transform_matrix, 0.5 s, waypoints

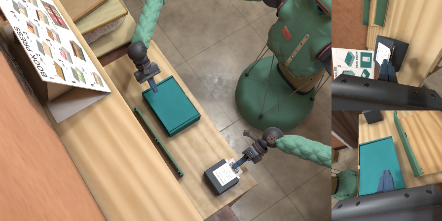R 854 -148 131, 0 67 -74, 100 0 0, 0. L 743 346 93, 84 0 -54, -54 0 -84, 0. Base. Camera 1188 518 1776, -18 -31 -93, -84 54 -2
right matrix: -0.001 1.000 -0.002 0.854 0.745 0.002 0.667 -0.148 0.667 -0.001 -0.745 0.131; gripper: 0.000
left matrix: 0.001 -0.545 0.839 0.743 -1.000 0.004 0.004 0.346 -0.006 -0.839 -0.545 0.093; gripper: 0.000
base: 0.000 0.000 0.000

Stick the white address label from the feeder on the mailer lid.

right matrix: -0.001 1.000 -0.002 0.855 0.745 0.002 0.668 -0.148 0.668 -0.001 -0.745 0.131
left matrix: 0.001 -0.546 0.838 0.744 -1.000 0.005 0.005 0.344 -0.006 -0.838 -0.546 0.111
